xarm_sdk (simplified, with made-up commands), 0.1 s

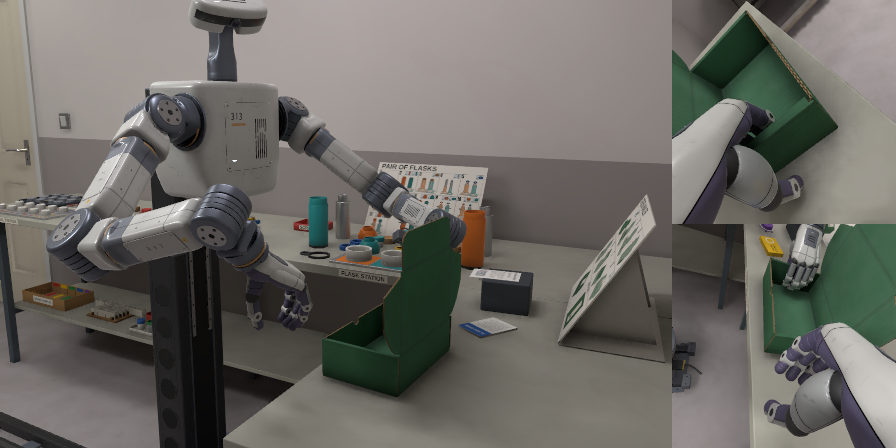R 485 -360 940, -19 7 -98, 39 92 -1, 30, tips 15 24 124, 21 69 126, 4 69 125, -13 70 122, -27 71 110. L 572 -6 823, 0 5 -100, 6 100 5, 33, tips 15 -25 124, 21 -74 125, 4 -72 125, -13 -70 122, -27 -72 109. Base. Camera 1060 -1052 1280, -53 82 -20, 84 55 0
right.set_servo_cartesian([485.4, -359.9, 939.7, -179.5, -11.9, 156.7])
right.set_gripper_position(266)
right.move_thumb(14.8, 24.3, 124.2)
right.move_index(20.9, 69.4, 125.6)
right.move_middle(4.0, 69.3, 125.1)
right.move_ring(-12.6, 69.9, 121.6)
right.move_little(-27.2, 71.5, 109.6)
left.set_servo_cartesian([572.4, -6.2, 823.4, 177.3, 0.1, 176.4])
left.set_gripper_position(293)
left.move_thumb(14.7, -25.0, 124.3)
left.move_index(21.0, -73.8, 125.4)
left.move_middle(4.0, -72.2, 125.1)
left.move_ring(-12.8, -70.2, 121.8)
left.move_little(-27.1, -71.6, 109.3)
base.move(0.0, 0.0, 0.0)

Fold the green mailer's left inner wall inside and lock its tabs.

right.set_gripper_position(267)
right.move_thumb(14.9, 25.0, 124.4)
right.move_index(21.0, 69.9, 125.5)
right.move_middle(4.0, 69.1, 125.1)
right.move_ring(-12.6, 69.8, 121.6)
right.move_little(-27.3, 71.4, 109.6)
left.set_servo_cartesian([572.0, -6.4, 823.3, 177.3, 0.1, 176.9])
left.set_gripper_position(261)
left.move_thumb(15.0, -24.4, 123.5)
left.move_index(21.1, -68.9, 125.5)
left.move_middle(3.9, -69.8, 125.4)
left.move_ring(-12.8, -69.7, 121.8)
left.move_little(-27.1, -71.3, 109.3)
base.move(0.1, 0.0, 0.0)
